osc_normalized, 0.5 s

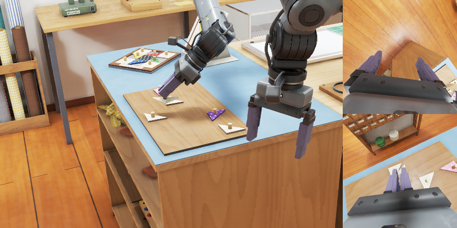R 446 -109 85, 70 -23 -68, -29 -96 2, 10. L 387 455 179, 13 -2 -99, 55 -83 9, 94. Base. Camera 815 1188 653, -26 -86 -43, -95 32 -7

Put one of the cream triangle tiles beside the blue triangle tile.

[-0.060, -0.719, 0.003, -0.045, 0.001, 0.111, 1.00, 0.000, 0.000, 0.000, 0.000, 0.000, 0.000, -1.00, 0.000, 0.000, 0.000]
